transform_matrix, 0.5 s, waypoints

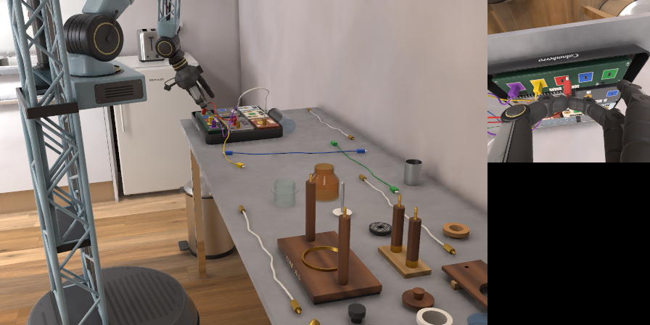R 518 289 106, 46 -8 -88, 36 93 10, 0, tips 0 -12 158, 30 94 176, 0 6 161, -30 95 176. Base. Camera -250 -1659 599, 41 85 -33, 90 -44 -3
matrix: -0.811 0.364 0.459 0.518 0.368 0.926 -0.084 0.289 -0.456 0.101 -0.884 0.106; gripper: 0.000; thumb: 0.000 -0.012 0.158; index: 0.030 0.094 0.176; middle: 0.000 0.006 0.161; ring: -0.030 0.095 0.176
base: 0.000 0.000 0.000

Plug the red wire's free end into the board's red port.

matrix: -0.699 0.361 0.617 0.519 0.397 0.914 -0.085 0.274 -0.594 0.186 -0.782 0.099; thumb: 0.000 -0.005 0.154; middle: 0.000 -0.006 0.153
base: 0.000 0.000 0.001
